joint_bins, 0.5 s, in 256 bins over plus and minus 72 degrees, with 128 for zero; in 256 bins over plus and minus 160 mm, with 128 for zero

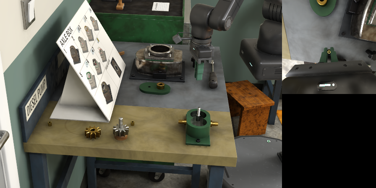R joints -44 42 93 0 45 38, 443 284 896, -1 0 -100, 10 -99 0, 9. Torso joints 475. Base. Camera 775 1700 1608, -8 -87 -48, -100 8 2

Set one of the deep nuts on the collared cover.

141 115 120 128 150 164 0 128 128 128 128
